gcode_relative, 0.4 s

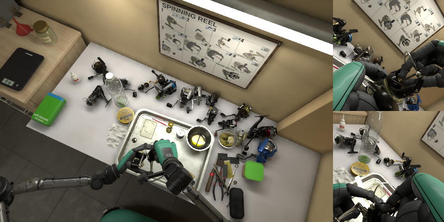R 524 10 213, -5 26 -96, 89 46 8, 0, tips 12 40 123, 17 54 124, 6 44 67, -10 42 59, -22 41 54. L 497 17 172, 20 -98 -5, -98 -20 -1, 81, tips 14 2 125, 22 -94 125, 5 -95 125, -10 -43 55, -22 -42 51. Base. Camera 399 -78 1039, 34 12 -93, 35 -94 0

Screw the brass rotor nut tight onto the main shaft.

T1 G91 G1 X0.0 Y-1.8 Z5.0 A-0.5 B-6.3 C24.0 S0.0
T1 M100 (thumb) -2.6 -3.5 0.2
T1 M100 (index) -0.8 4.7 0.8
T1 M100 (ring) 0.7 -0.8 0.9
T2 G91 G1 X0.0 Y0.0 Z0.0 A0.0 B0.0 C0.0 S66.1
